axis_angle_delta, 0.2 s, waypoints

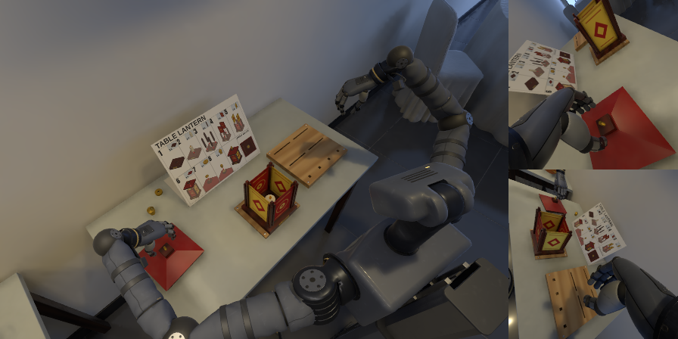R 481 -251 1144, 0 0 -100, 57 82 0, 20, tips 15 30 124, 21 64 126, 4 65 125, -12 65 121, -27 67 109. L 479 511 907, 0 0 -100, -34 94 0, 61, tips 15 -9 125, 21 -85 126, 4 -86 125, -12 -86 122, -28 -88 110. Base. Camera 8 435 1795, 52 -32 -79, -53 -85 0

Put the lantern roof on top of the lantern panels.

right position: 0.0 0.0 0.0; rotation: -0.60 -0.44 0.66 0.1; gripper: 2.0; thumb: 0.0 0.0 0.0; index: 0.0 0.0 0.0; ring: 0.0 0.0 0.0
left position: 0.0 0.0 0.0; gripper: 6.2; thumb: 0.0 0.0 0.0; index: 0.0 0.1 0.0; middle: 0.0 0.0 0.0; ring: 0.0 0.0 0.0; little: 0.0 0.0 0.0
base: 0.0 0.0 0.0
